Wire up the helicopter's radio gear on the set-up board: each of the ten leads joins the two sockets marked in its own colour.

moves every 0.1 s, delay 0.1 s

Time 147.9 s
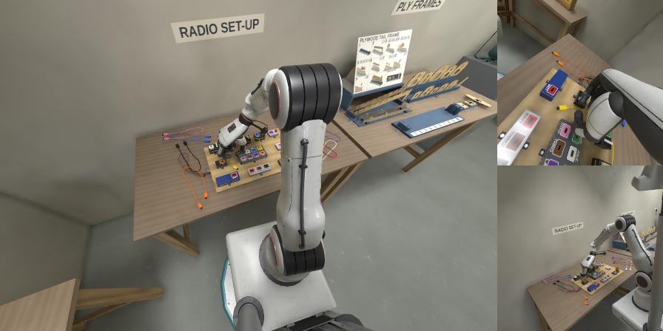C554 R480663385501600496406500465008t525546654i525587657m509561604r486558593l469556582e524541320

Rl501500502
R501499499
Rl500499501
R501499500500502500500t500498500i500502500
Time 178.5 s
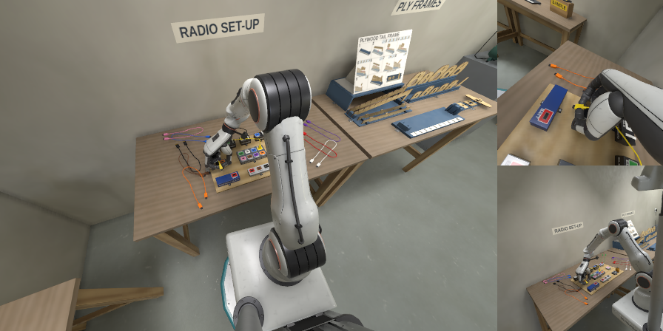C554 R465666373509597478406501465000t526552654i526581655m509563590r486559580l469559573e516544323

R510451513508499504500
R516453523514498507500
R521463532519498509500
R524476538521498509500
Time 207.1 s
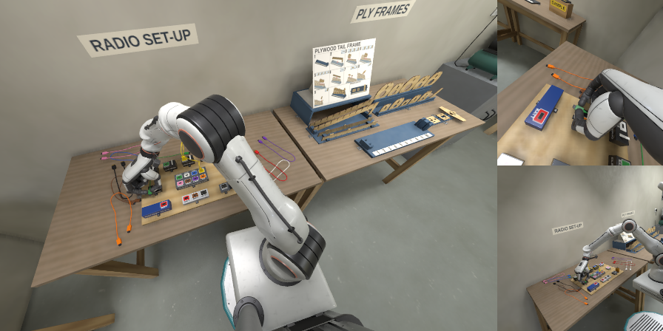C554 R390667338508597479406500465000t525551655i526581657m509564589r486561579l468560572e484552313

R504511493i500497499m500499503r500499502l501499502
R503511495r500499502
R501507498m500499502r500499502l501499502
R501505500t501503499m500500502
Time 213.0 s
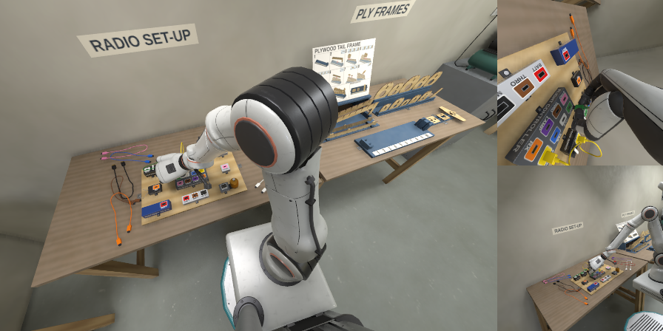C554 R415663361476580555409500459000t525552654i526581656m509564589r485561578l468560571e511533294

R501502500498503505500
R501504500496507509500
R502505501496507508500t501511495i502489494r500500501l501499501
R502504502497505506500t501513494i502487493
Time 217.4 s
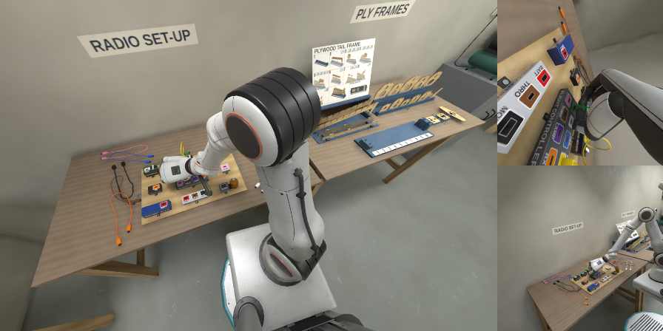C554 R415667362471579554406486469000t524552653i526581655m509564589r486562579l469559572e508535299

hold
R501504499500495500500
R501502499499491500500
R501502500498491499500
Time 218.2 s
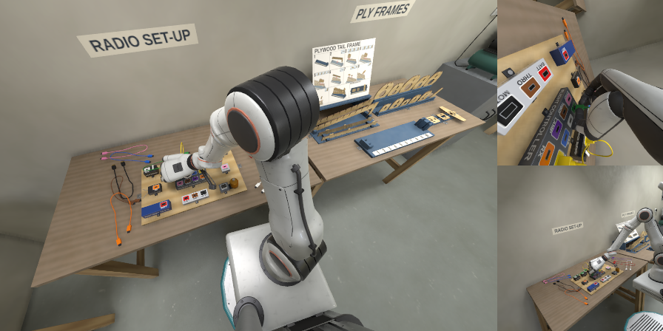C554 R415667361467582548408484464000t524552654i526581656m509564589r486562579l469559572e508535301

R500502497503514504500
R500503497505512502500
R500503497507509498500
R500503497506500495500
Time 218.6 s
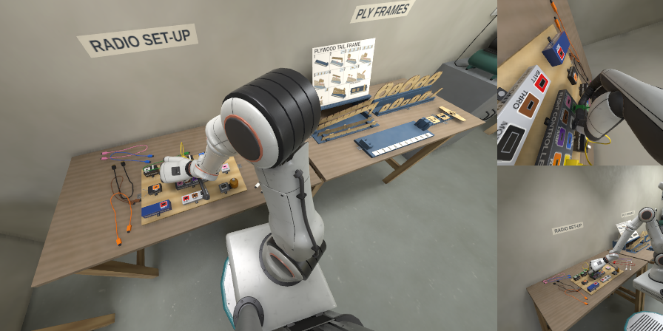C554 R415667362474578556404483479000t524552654i526581656m509564589r486562579l469559572e507534298

R500503498503490494500
R500504500500486495500
R501504501497487499500
R502504501496490501500
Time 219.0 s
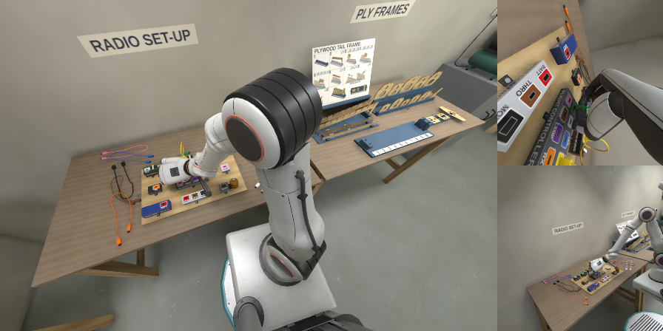C554 R415667361470578554408490463000t524552654i526581656m509564589r486562579l469559572e508534299

R502506500496494501500
R501507499497497501500
R501507499499500501500
R501508499501503501500t503522489i504479488
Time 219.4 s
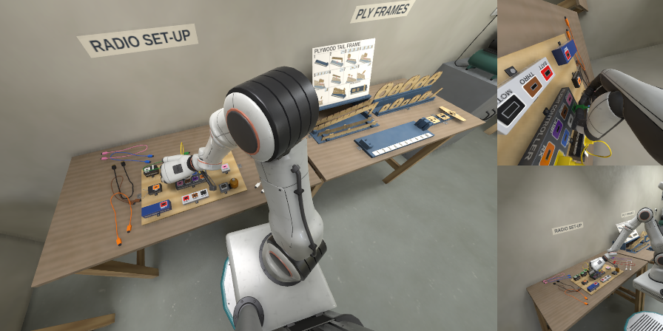C554 R415667361466580550410487459000t525552653i526581656m509564589r486562579l469559572e508535301

R501508498501503500500
R501508498500502500500
hold
hold
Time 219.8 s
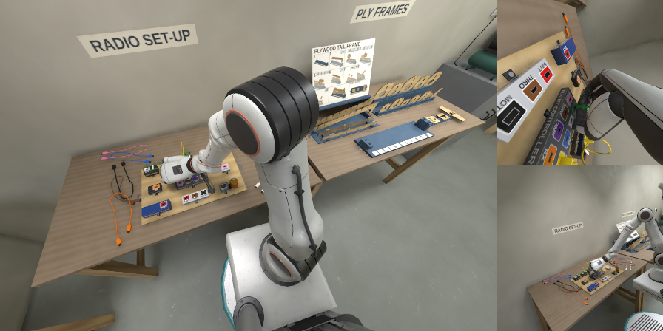C554 R415667362467579552408486463000t524553653i528581656m509564589r486562579l469559572e507535300

R501508499500500499500
hold
hold
R500505499500504500500
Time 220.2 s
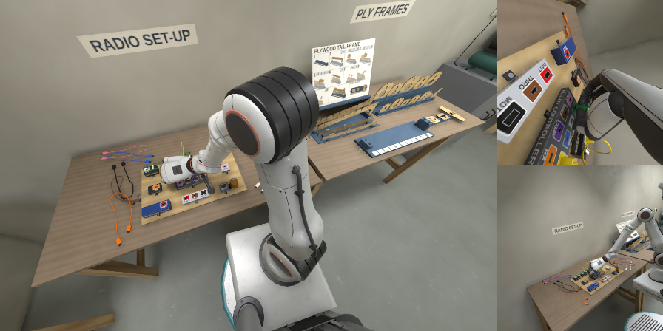C554 R415667362468579552408486463000t524553653i528581656m509564589r486562579l469559572e507535300

R500502499500509500500
R500502499499509498500
R500502500497506498500
R500502500496498500500
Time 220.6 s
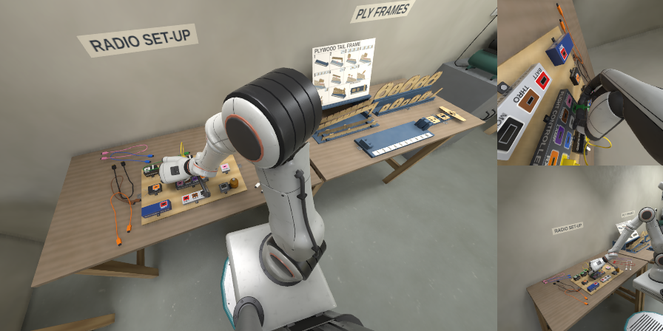C554 R415667362475580554404487474000t523553653i528581656m509564589r486562579l469559572e508534298

R501502501497490502500
R502502500500486504500
R502503499503485505500
R501504499505488502500
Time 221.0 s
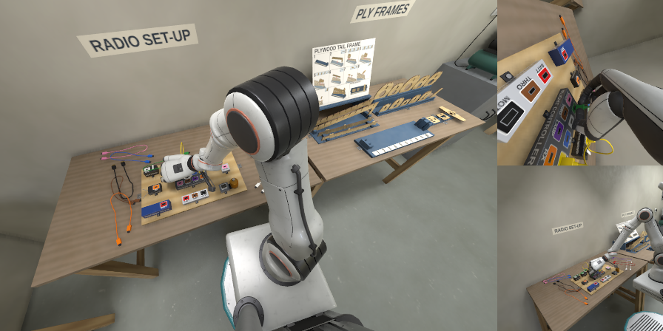C554 R415667361462579548411483458000t524552653i528581656m509564589r486562579l469559572e508536302

R500504499506492499500
R499504498505503496500
R498504498503513495500
R499504498499517497500
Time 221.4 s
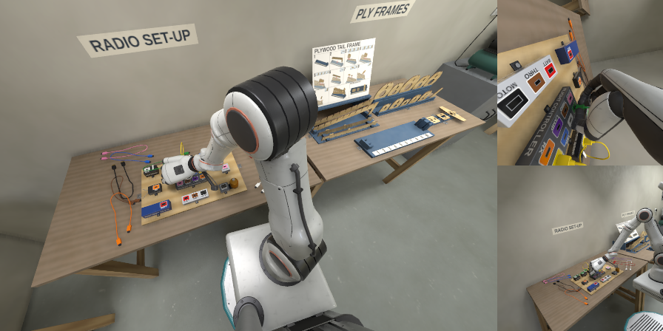C554 R415667362468577554409490461000t524552653i528581656m509564589r486562579l469559572e508535300

R500504498497517500500
R501505499497512501500
R501506499498507501500
R501507500499501501500
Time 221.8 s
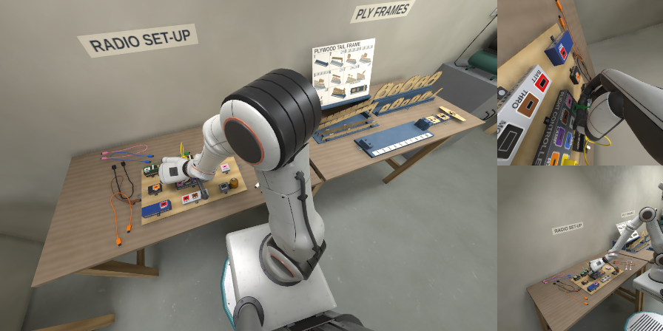C554 R415667362477580556403488478000t523553653i528581656m509564589r486562579l469559572e507534297

R501507500501497501500
R501507500501495501500
R501507500500495500500
R501507500
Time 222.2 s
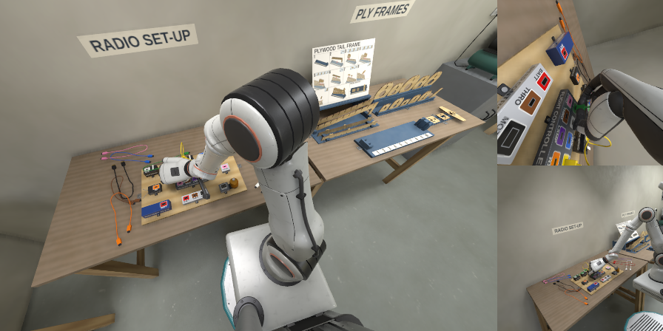C554 R415668362473579555405486473000t523553653i528581656m509564589r486562579l469559572e507534298

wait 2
Rt505519491i502481489m500499502r500499501l500500501
Rt503510496i500490495m500498507r500497504l501499502
Rt502499500i499501499m500501510r500498508l501498506
Rt502495502i498505501m500499513r500498508l502497510
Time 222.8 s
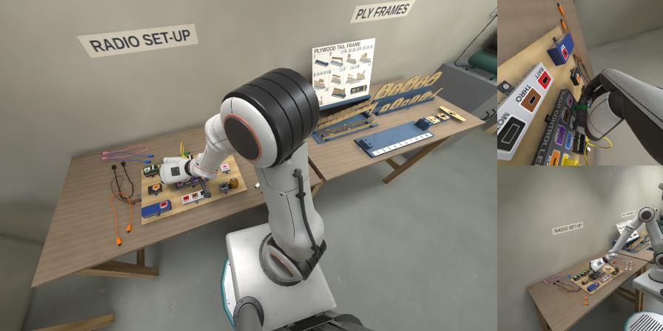C554 R415668361473579555405486472000t522552653i526581655m509562593r486559582l469558574e507535298

Rt503494502i499505501m500499512
Rt502495502i499504501m500498509r500500503l501499506
R502500500t502495502i500501500m499500506r500500503
R502495499t502495503i500499500m499501503r500500503
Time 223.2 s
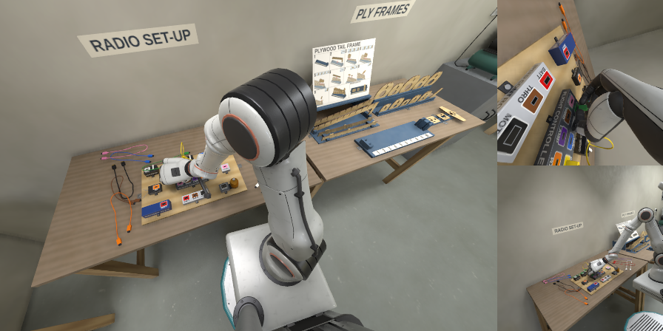C554 R415669361473579555405487472004t524549653i525587657m509561607r486559589l470556584e507535299

R501490499502499499500r500500503
R500487500505497497500r500499502
R500488499507496495500t500501500m500500499
R500489499508496493500t499502499m500500498r500499501
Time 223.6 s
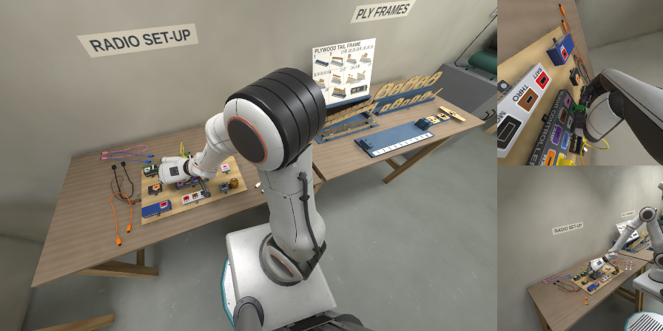C554 R415665361474577558405491469008t525545656i525587657m508562609r486558593l470556585e510533295

R501493499507497494500t499502499m500500498
R501496500m500500498
hold
hold
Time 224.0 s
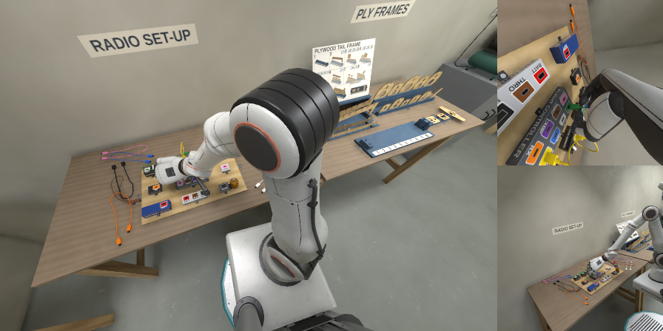C554 R415662361477574563406500465006t524547655i525586657m509562606r486557594l470556585e511532293

hold
hold
hold
R502500500
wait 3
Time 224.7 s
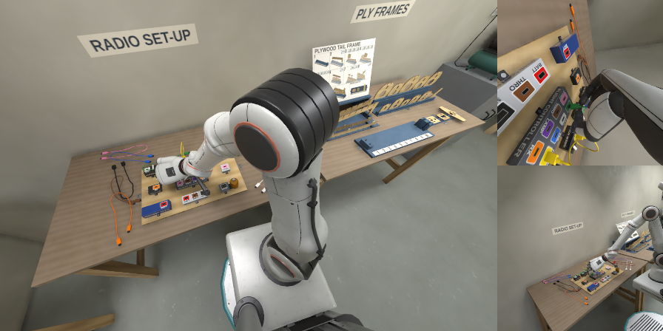C554 R416662361477574563406500465006t524547655i525586657m509561606r486557594l470556585e511532293

R499499499t500505500i500495500
R497499498
Ri501495500
Rt500503500i501494500
Rt500503500
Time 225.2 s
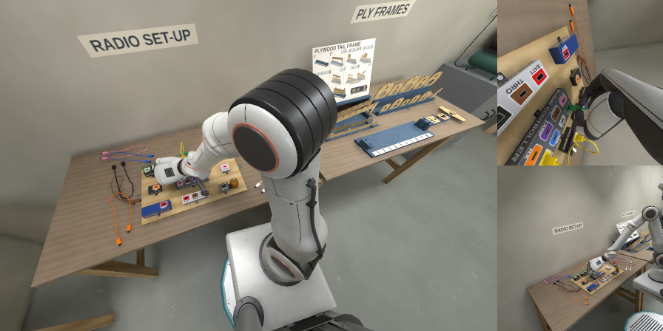C554 R414662361477574563406500465000t524551655i526581657m509561605r486557594l470556585e510532293

R502500500t500504500i501494500
R503500501t501503497i501495497m500501500
R504501501t502512493i502487492m500500497r500501497l500500497
R504501501t503521488i504480486m500500495r500500496l501500496
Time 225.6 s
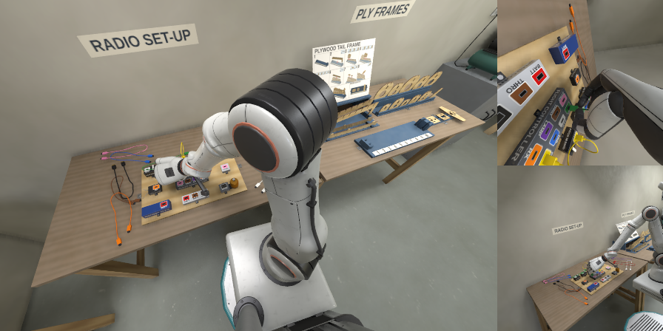C554 R415662361477574563406500465000t525552655i526579658m509562605r486557593l470556585e511532293

R503502501t503524486i504478485r500500496
R502502500t504525486i505477485m500500495r500500496l501501496
R502502499m500500496r500500496
R502503498m500500496r500501496l501501497
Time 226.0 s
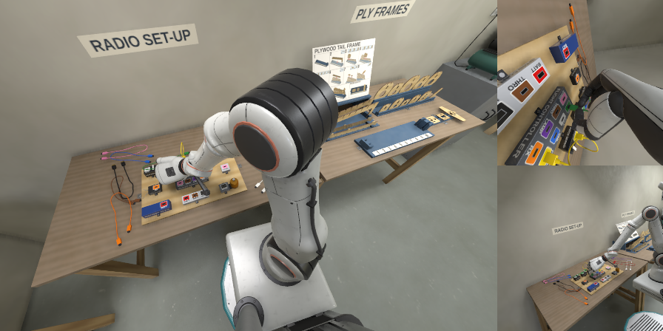C554 R415662362477574563406500465000t524552655i527579657m509561600r486557589l470556580e511532293

R502504499m500500496r500501496l500501497
R502507500m500500496r500501496l500501497
R502510500m500500496r499501496l500501497
R503513499m500501496r499501497l500501497
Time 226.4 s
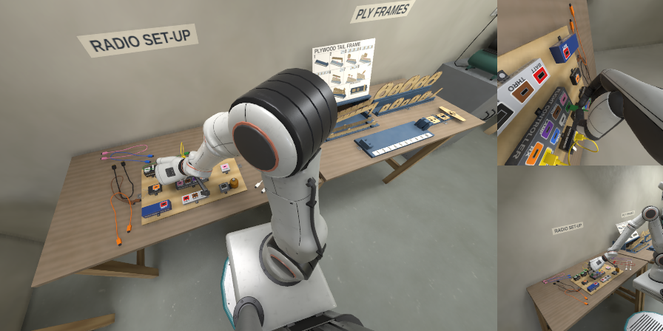C554 R415663362476574563406499465000t523552655i526579657m509562593r486558583l470558575e510533294

R504514499
R505514499m500502498r500502498l500501498
hold
R505508500
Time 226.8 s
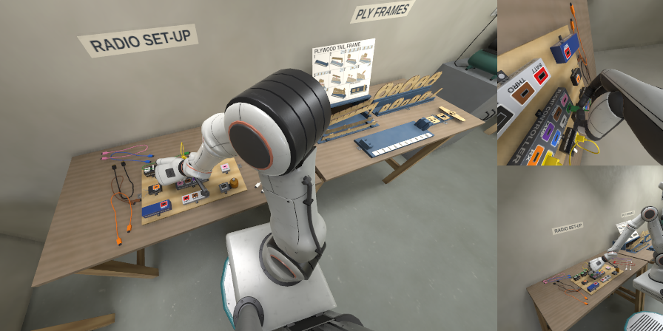C554 R414663362476574563406499465000t521552655i526579657m509563590r486559580l469559573e509533294

R506504500
R505504500
hold
hold
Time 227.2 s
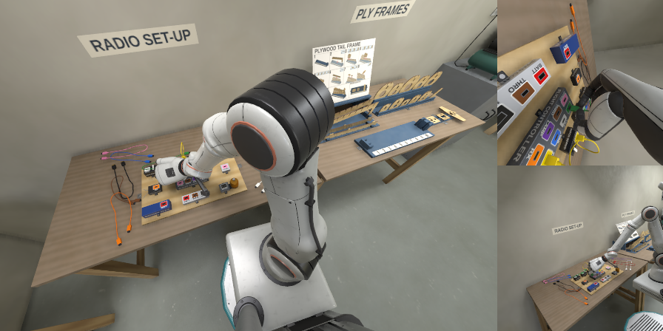C554 R415663361476574563406499465000t522552655i526579657m509564589r486560580l469559572e510533294

R503503500t503513494i503487493
R502502500t499500500i500499500
R502501499t500499500i500501500
R502500500500499500500t500498500i499502500
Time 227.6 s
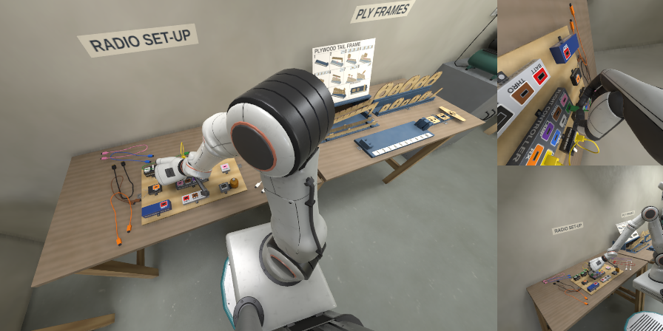C554 R415663361477574563406500466000t521552655i526579657m509564589r486560580l469559572e510533293

R501501501500495500500t500497500i499503500
R502503502500492500500t500497500i499503500
R503505502500490500500t500497500i499504500
R503505501500490500500i499504500
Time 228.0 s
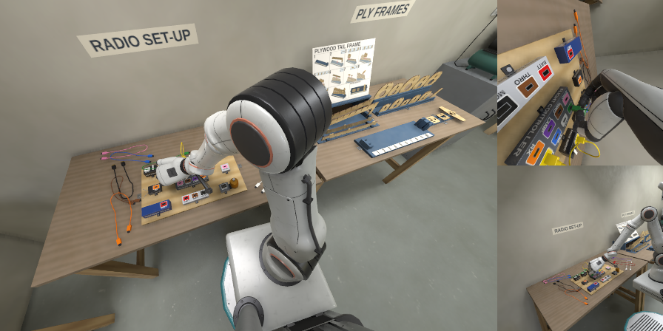C554 R415664361470574560410500456004t521548655i525584657m509564589r486560580l469559572e509533296

R502503500500494500500i500503500
Ri500501500
R501499500t501501500i500499500m500499506r500500504l501498504
Rt502501499i500499499m500499508r500498505l500498505
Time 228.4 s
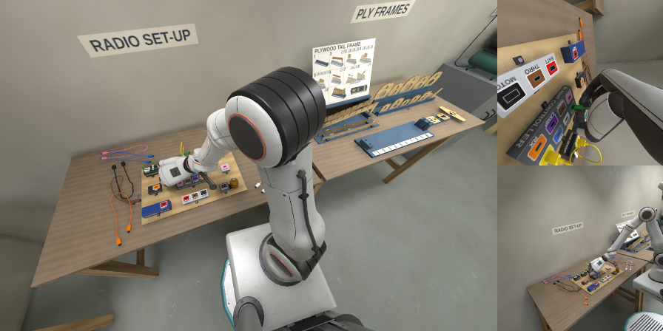C554 R415665361467574558413500451007t522547655i525586657m509564590r486560580l469559572e509534298

Ri500499499m500500508r501496506l500498508
Rm500499507r500498507l501498506
Rt501502500i500497500m500499509r499499509l501498507
Rt501504500i501495500r499500507
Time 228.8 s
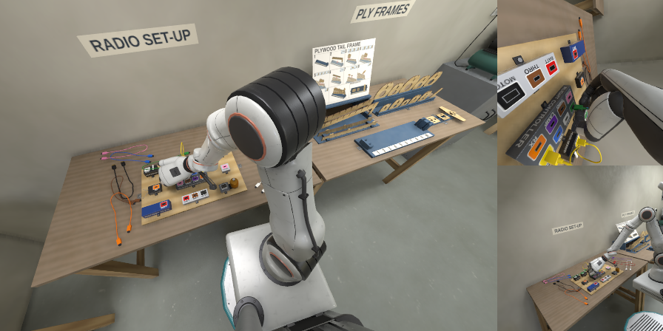C554 R415665361467574558413500451004t523548654i525586657m509562600r486557589l469556581e509534298

Rt501504500i501495500
Rt500504500i500500499
Rt501506496i501492495m500500498r500501498l501501499
Rt502515492i503484491m500499495r500500496l501501496
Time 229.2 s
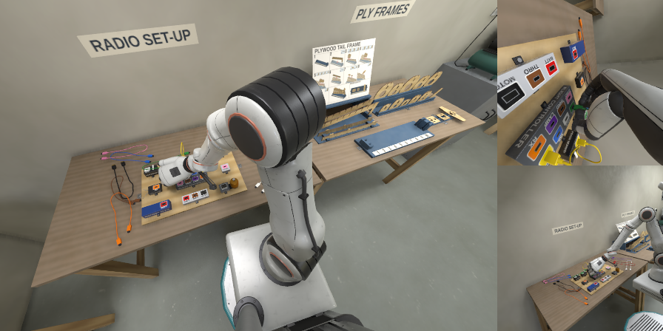C554 R415665361467574558413500451000t524552655i525583657m509562605r486557593l470555584e509534298

Rt503521488i504477487r500500496
Ri504479488m500500495r500500496l501501496
Rt503522488i503479488m500500495r500500496l501501496
Rr500501496
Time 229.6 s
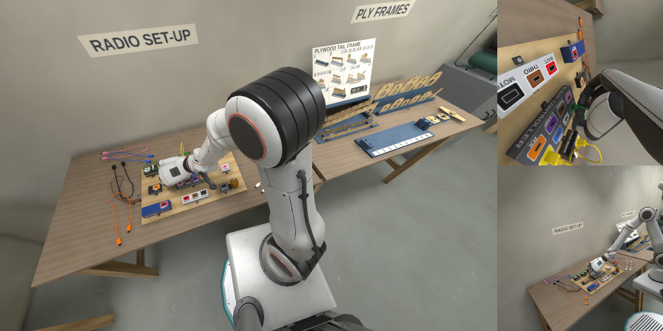C554 R415665361467574559413500451000t524552654i528581656m509561598r486557588l470557579e509534298

Rm500500496r500501496l500501497
R501499500500500501500m500500496r500501496l500501497
R501499499500506503500
R501500499499512505500m500501496r500501496l500501497
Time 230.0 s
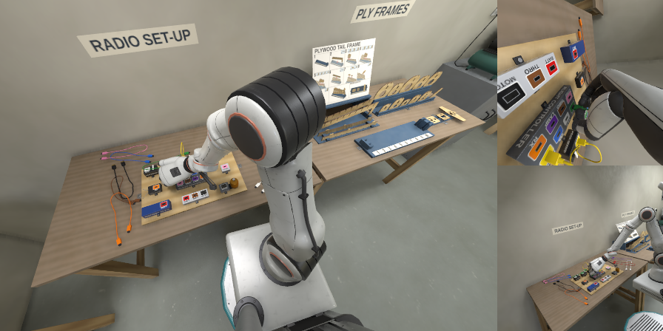C554 R415665361468574560411498454000t524552654i526581656m509561593r486558583l470558575e509534297

R501500500498510503500
R502500501497505500500
R502500501498498502500m500502498r499502499l500501499
R503501500501493505500
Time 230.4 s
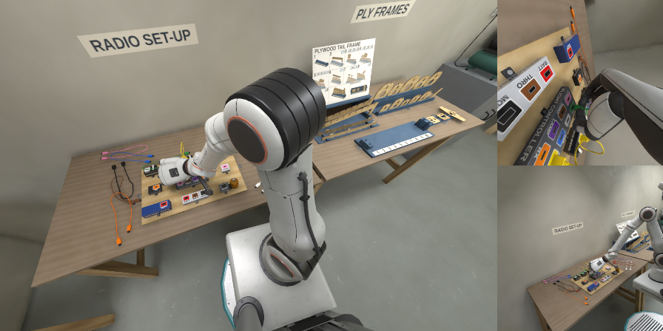C554 R415666362472575560407495463000t523552654i526581656m509562590r486559580l469559573e509534296

R503501499504491503500
R502502498506492499500
R501502499503496496500
R500502500500500494500
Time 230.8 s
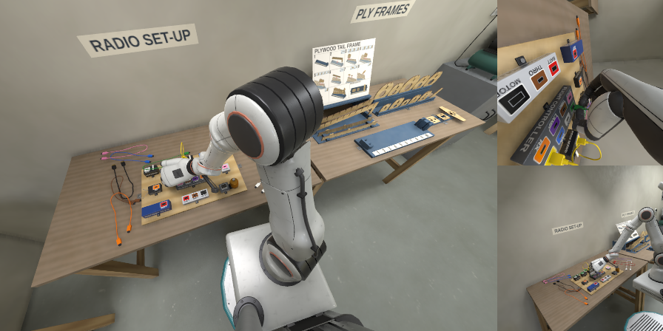C554 R415665361464571560412496452000t524552654i526581656m509564589r486560580l469560572e509534298

R500503501498504497500
R502504500497507502500
hold
R502505500500500501500
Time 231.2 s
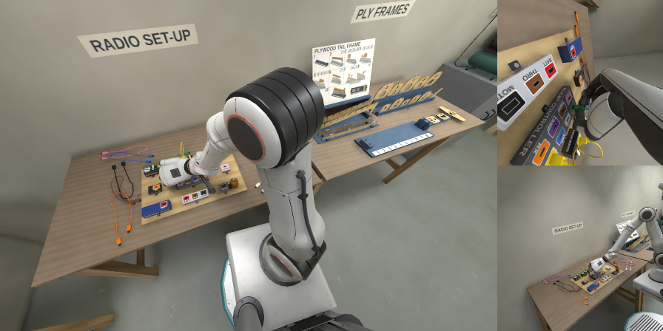C554 R415666362468573560409495458000t523552654i526581656m509564589r486560580l469560572e508534298

R502506500
hold
hold
R502503500t503513494i502488495
